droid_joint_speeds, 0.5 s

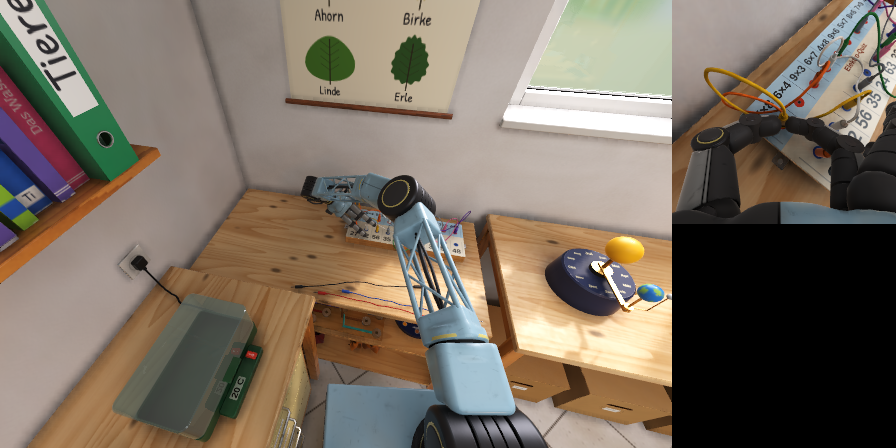R joints -3 82 48 58 82 -87 34, 934 156 71, 28 -67 -69, -90 -43 6, 4, tips 0 -16 159, 30 126 155, 0 12 162, -30 126 156. Torso joints 559. Base. Camera 21 208 931, 70 4 -72, 5 -100 0

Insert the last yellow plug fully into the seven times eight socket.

[0.00, 0.00, 0.00, -0.01, 0.00, 0.00, -0.01, 1.00, 0.000, 0.000, 0.000, 0.000, 0.000, 0.000, 0.000, 0.000, 0.000, 0.000, 0.000, 0.000, 0.000, 0.000, 0.000, 0.000]
